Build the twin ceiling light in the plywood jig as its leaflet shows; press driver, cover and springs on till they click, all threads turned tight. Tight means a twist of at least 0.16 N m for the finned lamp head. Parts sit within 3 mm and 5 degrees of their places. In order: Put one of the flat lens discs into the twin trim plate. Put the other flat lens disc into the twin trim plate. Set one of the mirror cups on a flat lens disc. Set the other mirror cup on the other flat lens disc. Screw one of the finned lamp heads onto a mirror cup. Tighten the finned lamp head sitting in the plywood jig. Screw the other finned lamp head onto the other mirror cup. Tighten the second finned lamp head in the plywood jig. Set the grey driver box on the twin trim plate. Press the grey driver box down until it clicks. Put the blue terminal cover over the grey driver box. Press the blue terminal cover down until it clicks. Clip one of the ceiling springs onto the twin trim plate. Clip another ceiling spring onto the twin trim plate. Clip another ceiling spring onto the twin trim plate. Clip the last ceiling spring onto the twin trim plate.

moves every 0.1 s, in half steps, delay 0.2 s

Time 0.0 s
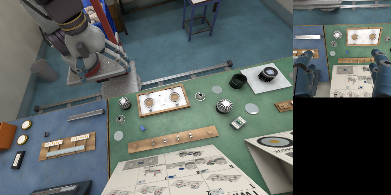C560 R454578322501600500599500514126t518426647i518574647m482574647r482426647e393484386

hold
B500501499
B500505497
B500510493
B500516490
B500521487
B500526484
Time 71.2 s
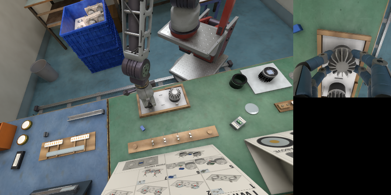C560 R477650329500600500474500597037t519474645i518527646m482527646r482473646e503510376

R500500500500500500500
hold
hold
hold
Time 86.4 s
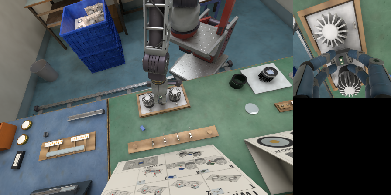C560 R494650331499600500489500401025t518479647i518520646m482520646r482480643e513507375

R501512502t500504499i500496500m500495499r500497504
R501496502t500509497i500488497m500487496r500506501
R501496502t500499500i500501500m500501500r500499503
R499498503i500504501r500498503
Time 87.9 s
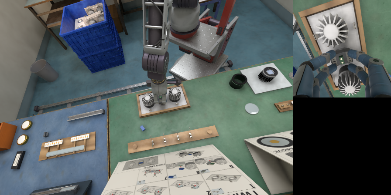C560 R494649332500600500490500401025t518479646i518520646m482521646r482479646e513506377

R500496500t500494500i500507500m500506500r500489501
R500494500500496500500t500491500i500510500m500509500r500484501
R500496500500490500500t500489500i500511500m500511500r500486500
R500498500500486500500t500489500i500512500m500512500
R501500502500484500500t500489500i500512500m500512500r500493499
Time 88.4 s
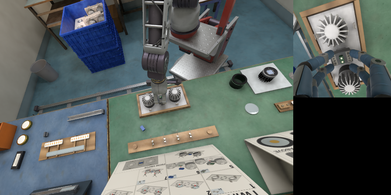C560 R494648332500600500492500400040t518472646i518528646m482527646r482468647e513506377

R501500502500484500500
R500500500500484500500
R500500500500486500500r500499500
R500500500500488500500
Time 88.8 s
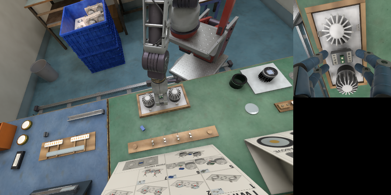C560 R495648332500600500503500400064t518460646i518540646m482540647r482459646e513506377

R501500502500490500500
R501502502500492500500
R500508500
R500516500
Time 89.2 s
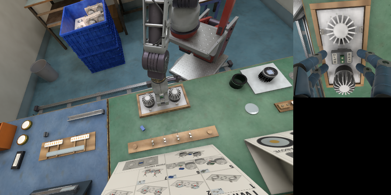C560 R495648332500600500512500401066t518459646i518541646m482541646r482459646e513506378

R500520500
R500518500
R500514500
R500508500
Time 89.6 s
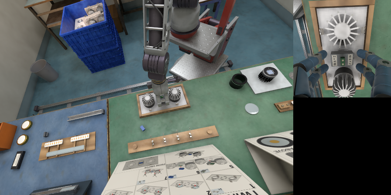C560 R495652332500600500513500401066t518459646i518541646m482541646r482459646e512508375

R500504500
hold
hold
hold
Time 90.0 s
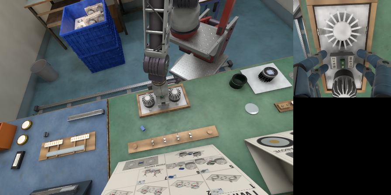C560 R495653332500600500513500401066t518459646i518541646m482541646r482459646e512508374

R501500496
R499500492
R499500492
R500500494
R502500493
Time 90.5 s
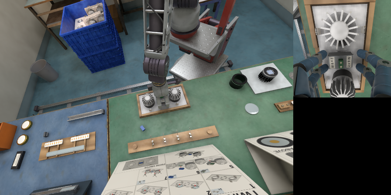C560 R494653331500600500513500401066t518459646i518541646m482541646r482459646e512509374

hold
R501500496
hold
hold
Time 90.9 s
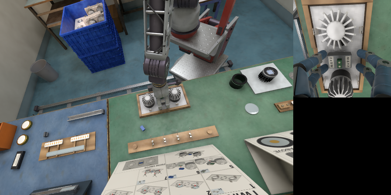C560 R495653330500600500513500401066t518459646i518541646m482541646r482458646e512509373

Rr500501500
R500500500
R499500503
R499500504
R499500504
R500500506
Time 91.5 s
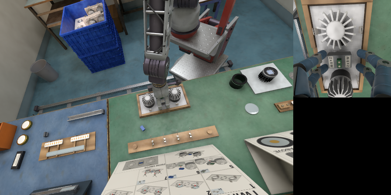C560 R495653330500600500513500401066t518459646i518541646m482541646r482459647e512509373

R498500507
hold
hold
hold
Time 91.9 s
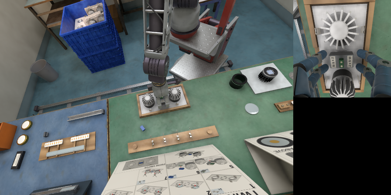C560 R494653331500600500513500401066t518459646i518541646m482541646r482459647e512509374

R501490502t500501500i500498500m500498500r500502500
R501482502t500507499i500490499m500490499r500510499
R501476502t500501500i500499500m500499500r500501500
R500480500t500501500i500501500m500501500r500499500
R500486500t500498501r500497501
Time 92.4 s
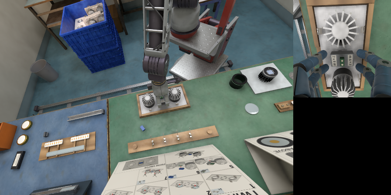C560 R495651331500600500513500401058t518462646i518536646m482536646r482464646e513507376

Rr500499500
hold
hold
R500500500500506500500t500504500i500496500m500496500r500503500
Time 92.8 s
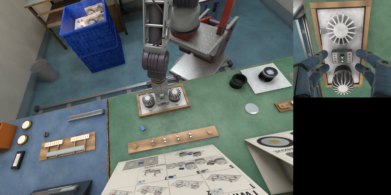C560 R495648332500600500513500401062t518461647i518539646m482539646r482461647e513506377

R500500500500510500500t500507499i500493500m500493500r500507500
R498500501500514500500t500510499i500490500m500490500r500510500
R500500500500514500500t500511500i500489500m500489500r500511500
R500500500500514500500t500511500i500488500m500488500r500512500
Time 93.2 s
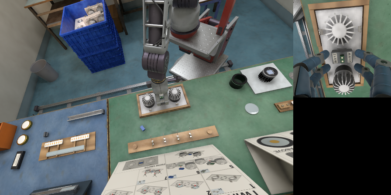C560 R494648332500600500507500400050t518467646i518533646m482533646r482467647e513506377

R500500500500516500500t500503500i500495499m500494499r500506499
R500500500500514500500t500514495i500479493m500479493r500522493
R500500500500512500500t500502500i500499500m500499500r500501500
R500502500500510500500i500500501m500500501r500501501
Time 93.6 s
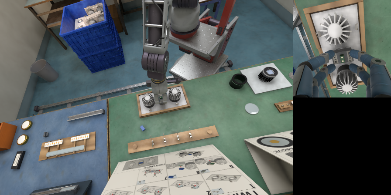C560 R494648332500600500496500400028t518478646i518521645m482521645r482479645e513506377

R500504500500508500500t500509497i500487496m500487496r500513495
R500506500t500499501i500502501m500502501r500497501
R500508500i500503502m500504502
R500512500r500489504
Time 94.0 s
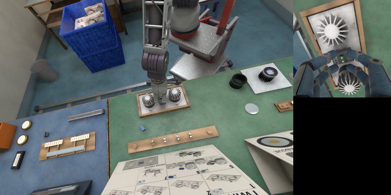C560 R494649332500600500490500401009t518486644i518511643m482511643r482490643e513506377

R500514500
R500516500i500502501
R501522502i500503501
Ri500504502
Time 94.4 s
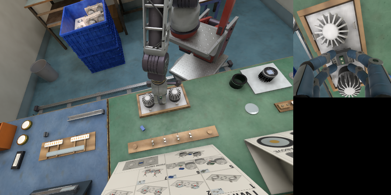C560 R494650331500600500490500400023t518479646i518518645m482521647r482480645e513507376

R501518502i500505502r500498502
R501506502i500505503
R501494502i500506503r500498503
R500492500i500506503
hold
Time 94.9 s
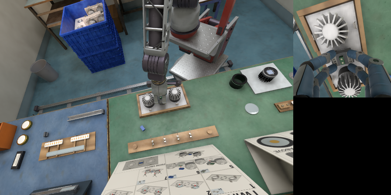C560 R494650332500600500490500400025t518479647i518521647m482521647r482479647e513507376

Ri500499499r500501499
Ri500497499
R500496500t500499500i500498499m500501500r500500499
R500482500
R497466499t500499500
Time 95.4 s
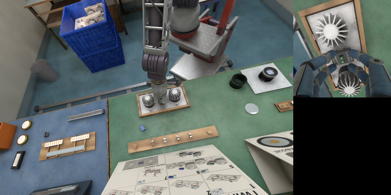C560 R494649331500600500490500400027t518479647i518522647m482521647r482479647e513506376

R494456494
R488456485500504500500
R476466468500516500500
R460480453500530500500
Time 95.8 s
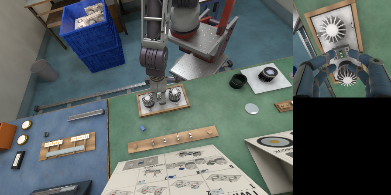C560 R493641330500600500489500401027t518478647i518522647m482522647r482478647e514503381

R445492435500548500500
R434502424500564500500
R432520418500570500500
R434536424500570500500
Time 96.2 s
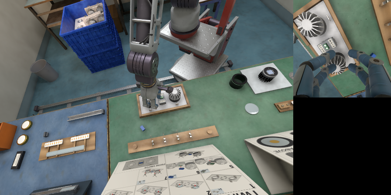C560 R482638317500600500457500410027t518478647i518522647m482522647r482478647e509508376

R445546435498562501500
R455548446499548503500
R466540459499530503500
R474530469498516501500
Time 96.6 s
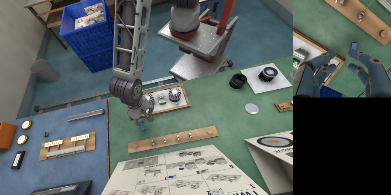C560 R470647303500600500422501438027t518478647i518522647m482522647r482478647e501521365

R486516484498506501500
hold
hold
R501518497500504500500
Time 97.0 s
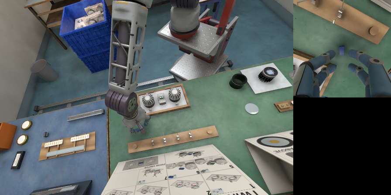C560 R466651299500600500417500444027t518478647i518522647m482522647r482478647e498526361

R503534497500508500500
R503538497500506500500
R502526499
R500516500
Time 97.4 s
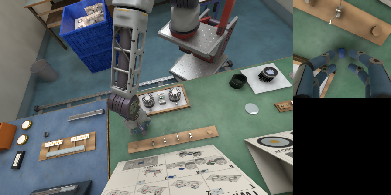C560 R467656298500600500415500447027t518478647i518522647m482522647r482478647e498530359

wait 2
Rt500502500i500498500m500498500r500502500
R501500502t500505500i500494500m500494500r500505500
Rr500505500
Rt500505500i500494500m500494500r500505500
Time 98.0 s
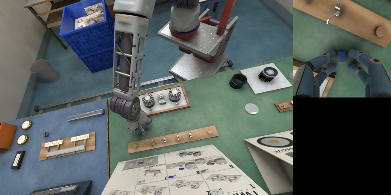C560 R467658298500600500415500447026t518479647i518521647m482521647r482479647e497531358

R498500501t500505500i500494500m500494500r500505500
Rt500505500i500494500m500494500r500505500
Rt500505500i500494500m500494500r500505500
Rt500500499i500499500m500494500r500505500
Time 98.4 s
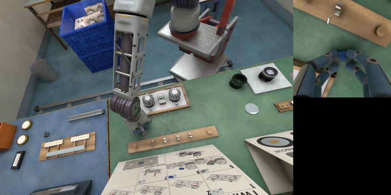C560 R466658298500600500415500447013t518485647i518514647m482514647r482485647e497531358

Ri500500499m500494500r500505500
Rm500494500r500506500
Rr500506500
Rt500505498i500490496m500491496r500508496
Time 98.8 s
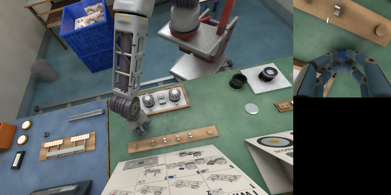C560 R466658298500600500415500447013t518485646i518514647m482507647r482490647e497531358

Rt500518492i500471486m500474484r500525485
Rt500529484i500458472m500461469r500538470
R500498500t500532480i500457468m500458464r500541466
R500484500t500532480i500458469
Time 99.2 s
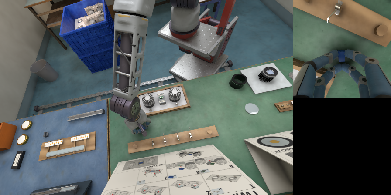C560 R466659298500600500415500447009t518486646i518511646m482504646r482494646e497531358

R500466500r500540468
R500442500t500531481
R500428500500498500500i500457469
R504422505500488500500
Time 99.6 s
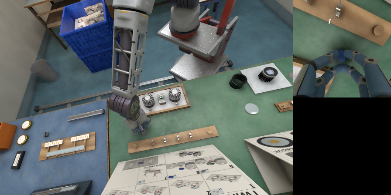C560 R466654298500600500415500447008t518487645i518511646m482504646r482495645e499527361

R511432513500474500500
R524448530500462500500
R535466543502452499500
R545482558502438499500
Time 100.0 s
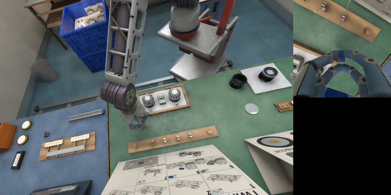C560 R468638301500600499423499436008t518487645i518511646m482504646r482495645e503517368

R552494568502426499500
R557498575500422500500
R559502574500422500500
R553504570501430497500
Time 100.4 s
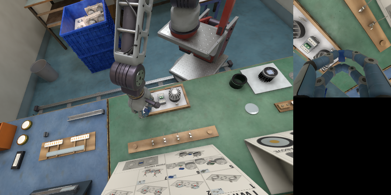C560 R478635314500600500461500408008t518487645i518511646m482504646r482495645e509507377

R546514562501444497500
R536528547500464500500
R525542529500480500500
R512546517502490499500
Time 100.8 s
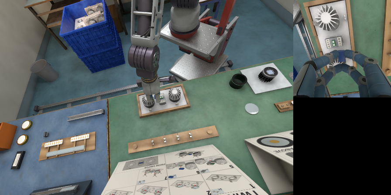C560 R489637328500600499507499400008t518487645i518511646m482504646r482495645e514502383

R505538507
R501522502
hold
hold
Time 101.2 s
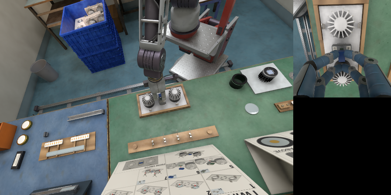C560 R492646331500600500514500401008t518487645i518511646m482504646r482495645e512505378

hold
R500504500500498500500
R499508498500494500500
R500512500
R500510500
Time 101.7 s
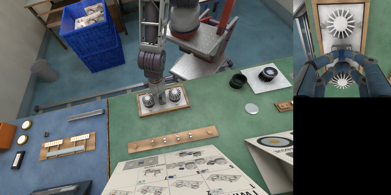C560 R492647331500600500515500401008t518487645i518511646m482504646r482495645e512506378

R500506500
hold
hold
R500506500t500517492i500476488m500476486r500523487
